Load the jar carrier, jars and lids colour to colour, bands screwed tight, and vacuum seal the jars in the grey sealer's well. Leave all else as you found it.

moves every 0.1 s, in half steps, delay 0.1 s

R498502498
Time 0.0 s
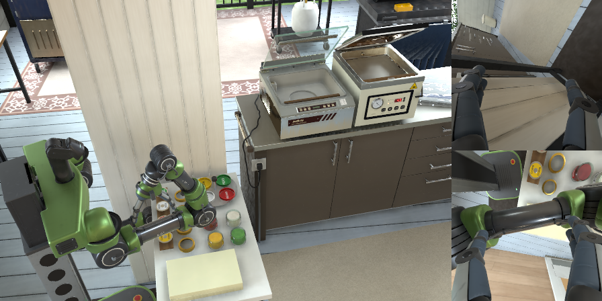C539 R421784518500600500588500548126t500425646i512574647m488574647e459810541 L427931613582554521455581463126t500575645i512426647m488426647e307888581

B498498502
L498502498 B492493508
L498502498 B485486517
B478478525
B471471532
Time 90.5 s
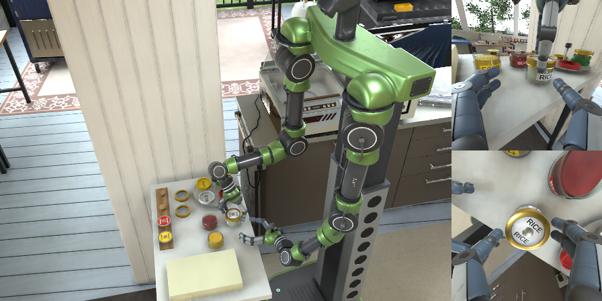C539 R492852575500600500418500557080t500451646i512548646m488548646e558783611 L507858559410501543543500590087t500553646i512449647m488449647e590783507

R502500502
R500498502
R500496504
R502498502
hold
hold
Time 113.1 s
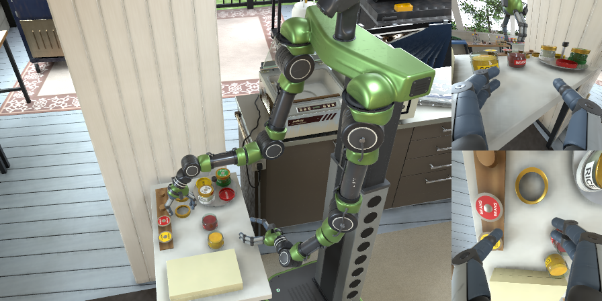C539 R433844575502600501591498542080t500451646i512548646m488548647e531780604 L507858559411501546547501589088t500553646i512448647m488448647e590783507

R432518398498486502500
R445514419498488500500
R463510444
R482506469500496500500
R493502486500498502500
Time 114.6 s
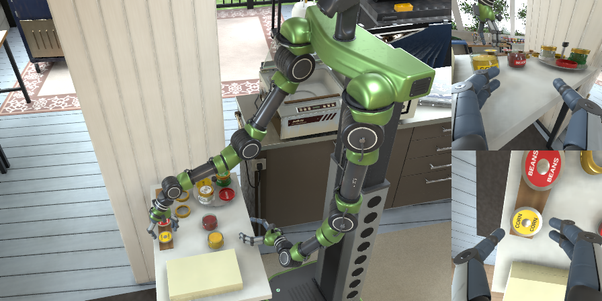C539 R417853553501600501586498551068t500457645i512542647m488543647e508768591 L507858559411501547547501589088t500553646i512448647m488448647e590783507

R502538500t500496500i500503500m500502500
hold
R502508500498500500500
hold
hold
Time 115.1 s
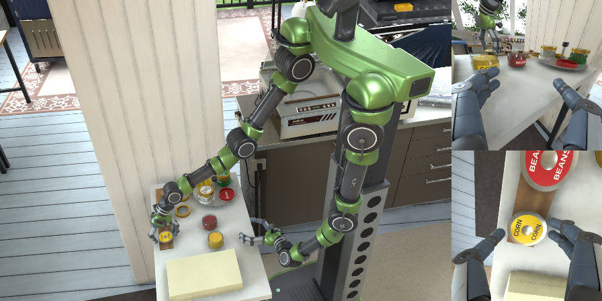C539 R417859553501600501586499551072t500455645i512544647m488543647e504765590 L507858559411501547547501589088t500553646i512448647m488448647e590783507

Rm500501500
Rt500504500i500496500m500496500
Rt500505500i500495500m500495500
Rt500505500i500495500
Rt500505500i500496500m500496500
Rt500502500i500499500m500499500
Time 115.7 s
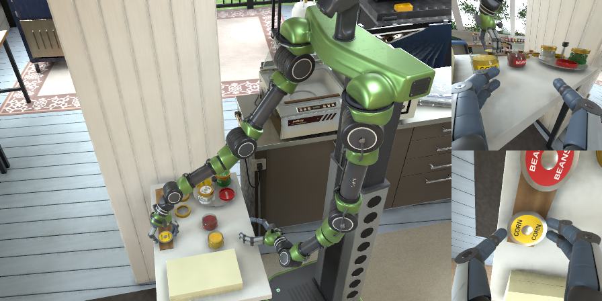C539 R417859552501600500586499551064t500459645i512540647m488540647e504765590 L507858559411501547547501589088t500553646i512448647m488448647e590783507

Rt500502500i500498500m500498500
R502498502
R506486500
R516474497500498500500t500502500
R548466491500492500500
R583464487502486500500
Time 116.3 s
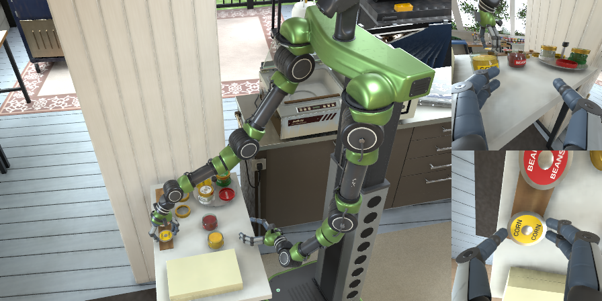C539 R419856552501600500585499552061t500460645i512539647m488538647e507767591 L507858559411501547547501588088t500553646i512448647m488448647e590783507

R611464483502482500500
R623464481500480500500
R627466481500480498500
R627466481500478498500
R625466481500478498500
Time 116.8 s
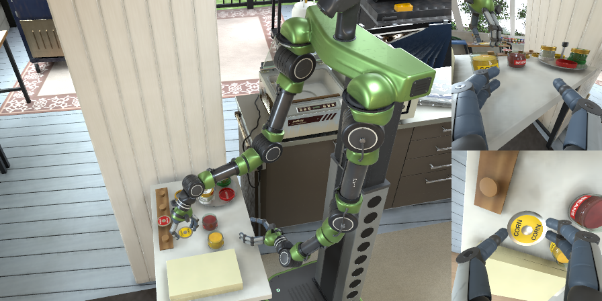C539 R443848548501600501577498563061t500460646i512539647m488538647e530779597 L507858559412501547547501588088t500553646i512448647m488448647e590783507

R625466481500478498500
R623468481500480498500
R615472483500482500500
R584490489500486500500
R548508493500492498500
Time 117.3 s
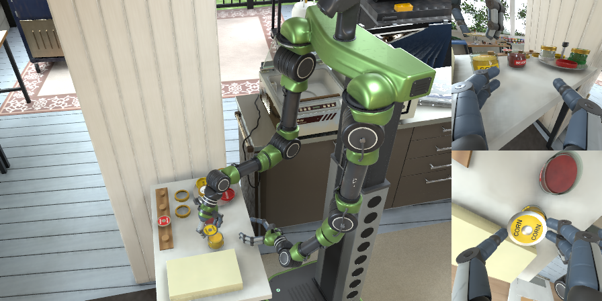C539 R470840544500600502566498575061t500460646i512539647m488538647e550783606 L507858559412501547547501588088t500553646i512448647m488448647e590783507

R520516497500496498500
R508516498
hold
R504504500
hold
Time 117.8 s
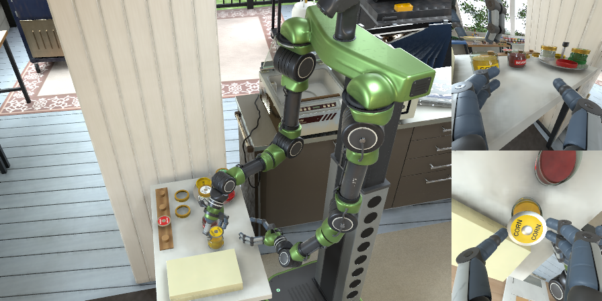C539 R474842543501600502564498577061t500460646i512539647m488538647e553783608 L507858559411501547547501589088t500553646i512448647m488448647e590783507

hold
hold
R498510504
R494520506
R493536510
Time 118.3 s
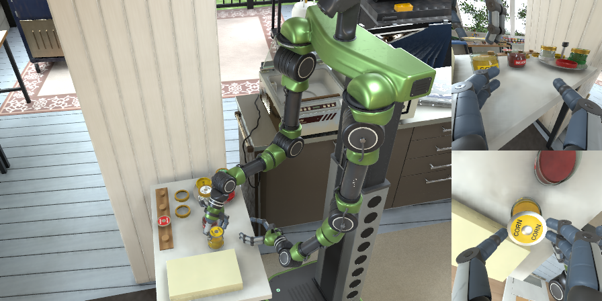C539 R474843544501600502564498577061t500460646i512539647m488538647e553783608 L507858559411501547547501588088t500553646i512448647m488448647e590783507

R493546510
R496542508
R500530504
R502518502
hold
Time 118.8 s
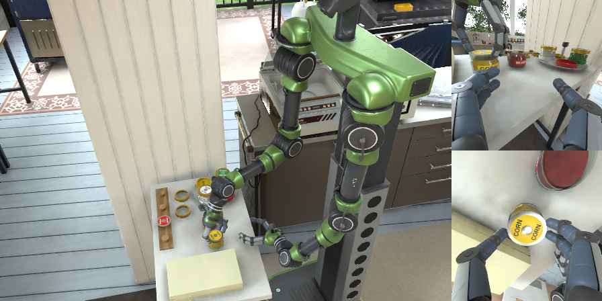C539 R473851545501600502564498577061t500460646i512539647m488538647e553783608 L507858559411501547547501589088t500553646i512448647m488448647e590783507

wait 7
Rt500501500i500499500
Rt500501500i500500501m500500501
Rt500498500i500502500m500502500
R502500502t500497500i500503500m500503500
R502488502t500495500i500504500m500505500
R496476506t500492500i500508500m500508500
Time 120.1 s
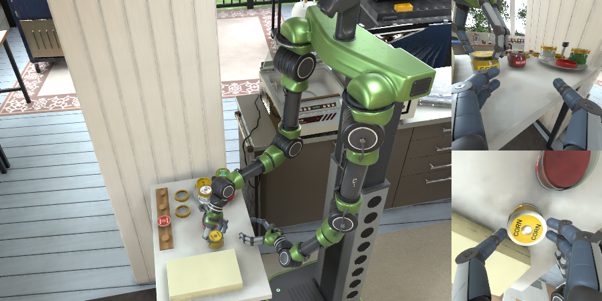C539 R473851545501600502564498577065t500458646i512541647m488540647e553783608 L507858559411501547547501588088t500553646i512448647m488448647e590783507

R478470527500498500500m500507500
R457472553500496500500
R438482576
R429492588498494500500
R425500593
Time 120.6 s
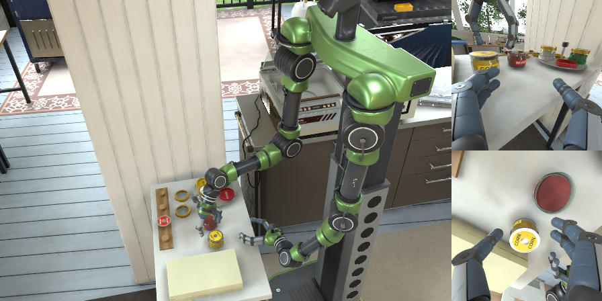C539 R465846555502600501563498578079t500451646i512548647m488547647e552783608 L507858559411501547547501588088t500553646i512448647m488448647e590783507

R425502595500494502500
R425504595500494502500
R425502593500494502500
R425502593500494502500
R425504593500494502500
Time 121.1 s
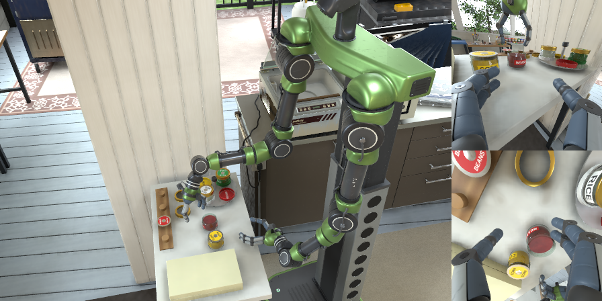C539 R447846576501600500559499581079t500451646i512548647m488547647e543782607 L507858559411501547547501588088t500553646i512448647m488448647e590783507

R429508588500494502500
R437514580
R457522555
R480526527500498500500
R496522508
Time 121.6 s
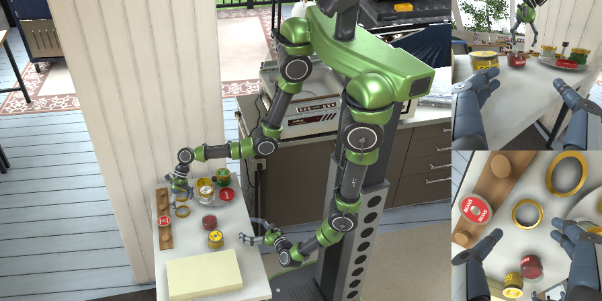C539 R433850593500600499556500583079t500451646i512548647m488547647e528779610 L507858559411501547547501588088t500553646i512448647m488448647e590783507

R502514500
hold
hold
R502502500
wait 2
R502512500
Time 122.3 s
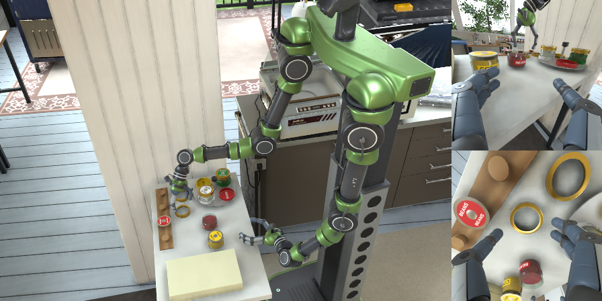C539 R433851593500600500556500583079t500451646i512548647m488547647e527779610 L507858559411501547547501588088t500553646i512448647m488448647e590783507

R502524500
R500542500
R498552500502502502500
R500550500
R502538500
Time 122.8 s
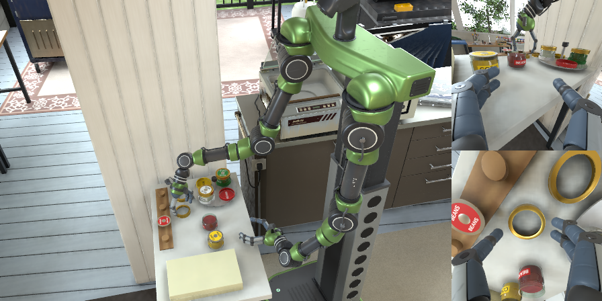C539 R433858593500600500556500583079t500451646i512548647m488547647e525778610 L507858559411501547547501589088t500553646i512448647m488448647e590783507

R502520500
hold
hold
hold
hold
hold
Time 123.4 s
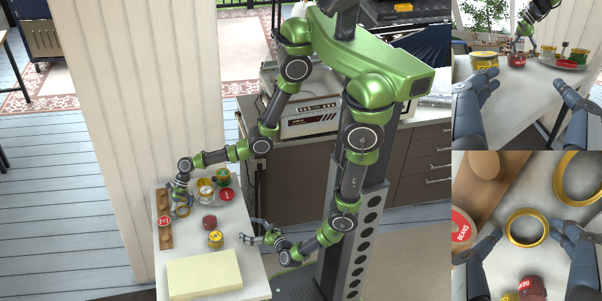C539 R433862593500600500557500582079t500451646i512548647m488547647e524778609 L507858559411501547547501588088t500553646i512448647m488448647e590783507

R502500498
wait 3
Rt500504500i500497500m500497500
Rt500505500i500496500m500496500
hold
Rt500505500i500496500m500496500
Rt500505500i500495500m500496500
Rt500505500m500496500
Rt500499500i500500499m500495500
Rt500511499i500492499m500492499
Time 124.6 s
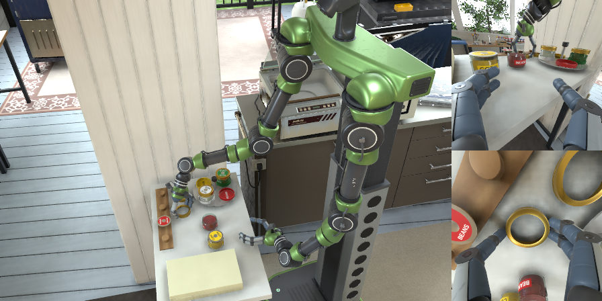C539 R433862593500600500557500582067t500458646i512543647m488542647e524778609 L507858559411501547547501588088t500553646i512448647m488448647e590783507

Rt500523495i500483497m500483497
Rt500534491i500476496m500477496
R500500500t500531491i500476496
R500486500t500532491i500474495m500474495
R504470498500496500500
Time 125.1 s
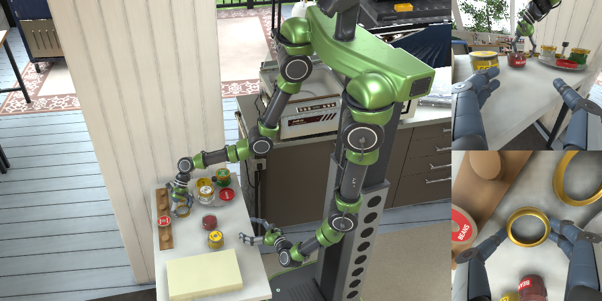C539 R433862593500600500557500582063t500461645i512542646m488541647e524778609 L507858559411501547547501588088t500553646i512448647m488448647e590783507

R515444485500486500500
R528428468500470500500
R545436447500450500500
R560456432500432500500
R570474422500422498500
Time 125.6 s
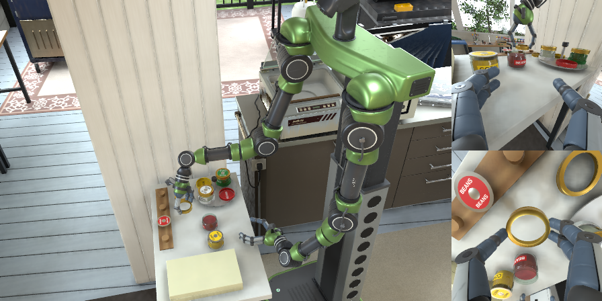C539 R438850587499600501538500593063t500461645i512542646m488541647e529779609 L507858559411501547547501588088t500553646i512448647m488448647e590783507

R569480418500418498500
R569484418500418498500
R571484418500418498500
R573484418498418498500
R571484418498418498500
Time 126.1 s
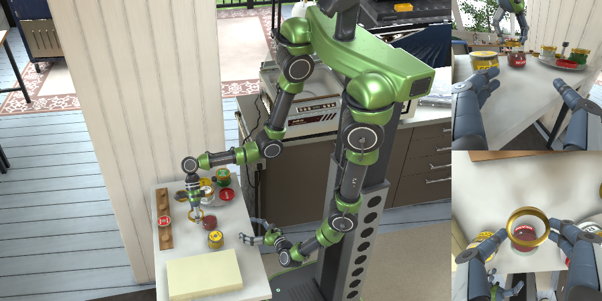C539 R453845569499600501475499597063t500461645i512542646m488541647e533780605 L507858559411501547547501589088t500553646i512448647m488448647e590783507

R571484418498418498500
R569484418500418498500
R570486422500420498500
R564490428500426498500
R545502449500444498500
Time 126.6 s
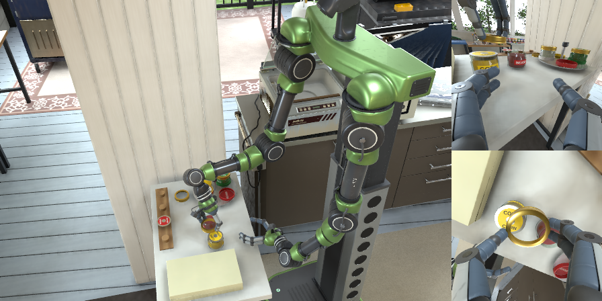C539 R469841551500600500423499563063t500461645i512542646m488541647e533780600 L507858559411501547547501589088t500553646i512448647m488448647e590783507

R524514473500462498500
R510518491500480500500
R504514500498490500500
hold
hold
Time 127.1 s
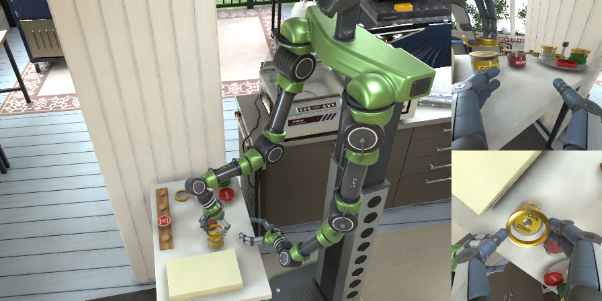C539 R473843546500600500410500543063t500461645i512542646m488541647e532779596 L507858559411501547547501589088t500553646i512448647m488448647e590783507

hold
R502508500502490500500
R502516500502480500500
R502526498502470500500
R502534500500468500500
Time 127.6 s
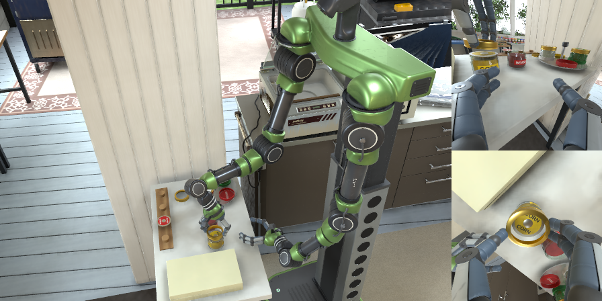C539 R473845546500600500407500536063t500461645i512542646m488541647e531779596 L507858559411501547547501589088t500553646i512448647m488448647e590783507

R502536500500476500500
R502532502500492500500
R502522502500522500500
R504522502500554500500
R502520504500584498500
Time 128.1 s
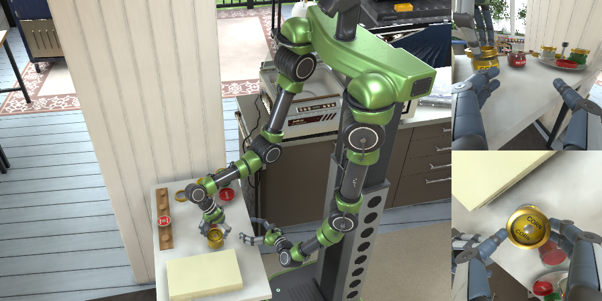C539 R473850545499600501405499532063t500461645i512542646m488541646e529778594 L507858559411501547547501588088t500553646i512448647m488448647e590783507

R500512502498606498500
R500506502498616500500
R502506502498620502500
R502506502500620502500
R502506502500622502500
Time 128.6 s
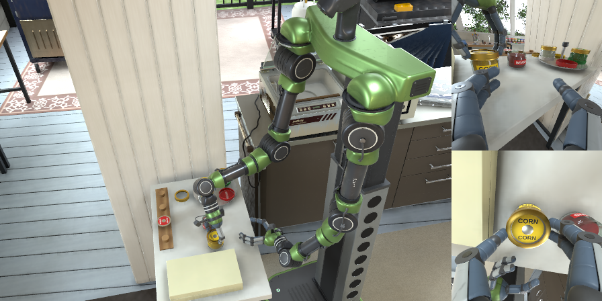C539 R473851545500600501458499591063t500461644i512542646m488541646e538781601 L507858559411501547547501588088t500553646i512448647m488448647e590783507

R502506502500622502500
R500506502500618502500
R500504500498606502500
R502504500498588502500
R502504500498556502500
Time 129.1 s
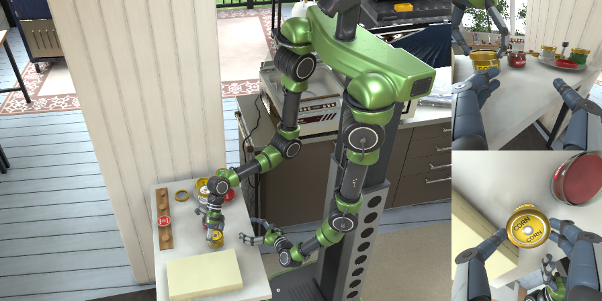C539 R472852545500600501543499590063t500462644i512542646m488541646e550783607 L507858559411501547547501588088t500553646i512448647m488448647e590783507

hold
R502504500500510500500
hold
hold
hold
